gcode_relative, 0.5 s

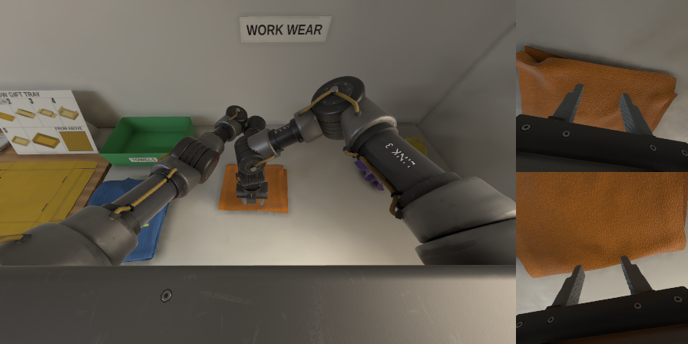R 412 19 61, 0 -1 -100, -5 -100 1, 56. L 601 10 62, 0 0 -100, -5 -100 0, 56. Base. Head 0 56. Camera 121 0 703, 56 0 -83, 0 -100 0

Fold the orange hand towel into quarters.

T1 G91 G1 X2.9 Y-0.5 Z-28.7
T2 G91 G1 X3.2 Y-0.3 Z-29.1
